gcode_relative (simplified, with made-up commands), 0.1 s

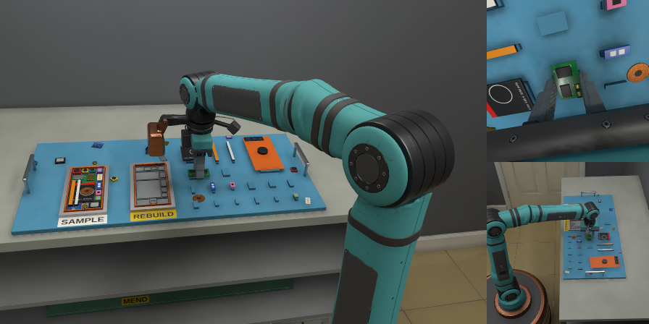R 583 254 32, 0 0 -100, -100 -7 0, 32. Camera -384 334 710, 82 -17 -55, -15 -99 8

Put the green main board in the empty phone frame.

G91 G1 X0.0 Y0.0 Z4.9 A0.0 B0.0 C0.0 S30.8
